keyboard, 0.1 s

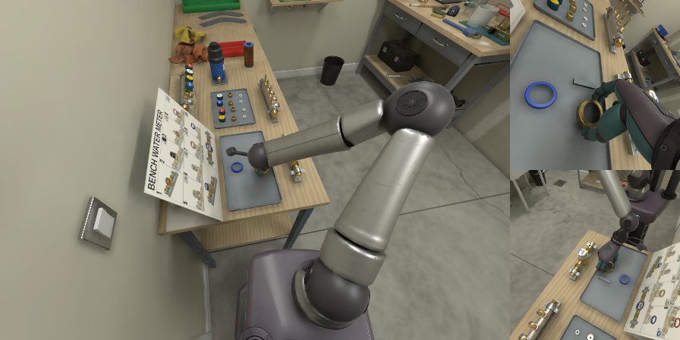R 28 663 475, 0 100 0, 23 0 97, 62, tips 15 10 124, 23 86 125, 6 88 125, -10 40 66, -21 39 60. Camera 687, 0 82 57, 100 0 0

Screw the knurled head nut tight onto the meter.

> x8 thumb 0 1 0 index 0 -2 0 middle 0 -2 0
